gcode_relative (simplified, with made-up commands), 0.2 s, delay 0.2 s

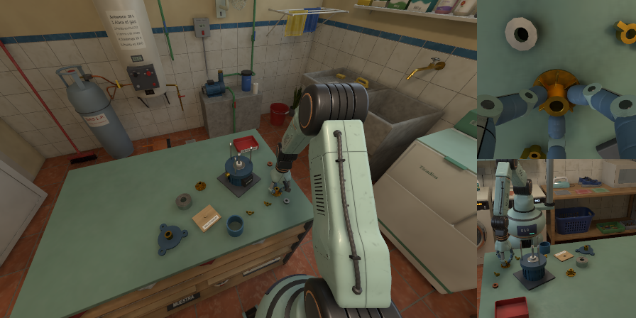R 454 -175 849, 0 0 -100, 66 75 0, 24, tips 0 -19 147, 18 11 146, -17 10 146. Base. Camera 44 182 1573, 66 -25 -71, -35 -94 0

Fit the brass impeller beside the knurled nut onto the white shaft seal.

G91 G1 X0.0 Y0.0 Z0.0 A0.0 B0.0 C0.0 S5.6
M100 (thumb) 0.0 1.3 -1.6
M100 (index) -1.0 -1.1 -1.6
M100 (middle) 1.2 -0.8 -1.7
